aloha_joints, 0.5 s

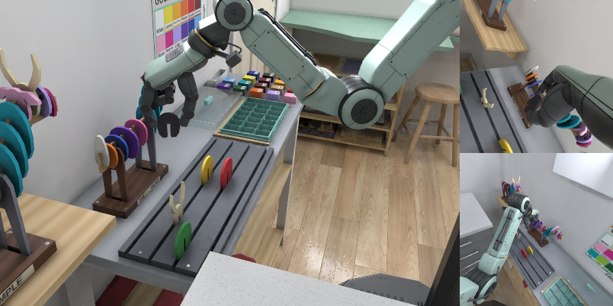R joints -23 28 104 -5 -94 -7, 663 246 190, 7 -11 -99, 90 43 2, 26, tips 20 26 149, 20 87 150, 8 54 76, -13 52 67. Torso joints 659. Base. Camera 343 1002 580, 21 -84 -50, -97 -26 3
[-0.410, 0.493, 1.812, -0.084, -1.634, -0.114, 0.22, 0.020, 0.026, 0.149, 0.020, 0.087, 0.150, 0.008, 0.054, 0.076, -0.013, 0.052, 0.067, 0.659, 0.000, 0.000, 0.000]

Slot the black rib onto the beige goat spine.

[-0.385, 0.641, 1.618, -0.305, -1.635, 0.155, 0.09, 0.020, 0.035, 0.147, 0.021, 0.077, 0.148, 0.008, 0.054, 0.076, -0.013, 0.052, 0.067, 0.659, 0.000, 0.000, 0.000]
